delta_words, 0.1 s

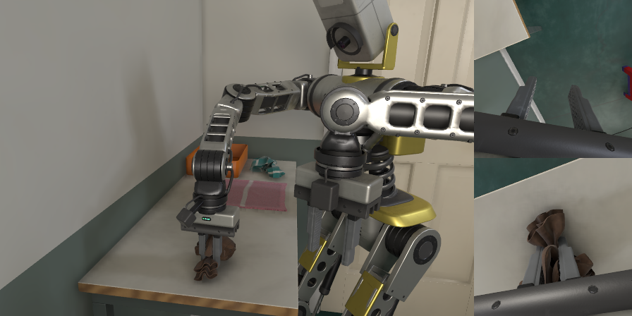R -49 401 650, 0 100 0, -97 0 24, 15. L 143 265 465, 0 100 0, 73 0 -68, 45. Base. Camera 1227, 0 26 96, 100 -2 0

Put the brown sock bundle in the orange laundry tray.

R right 1 up 32 away 6 ccw 2 close 2 L right 0 B500500500
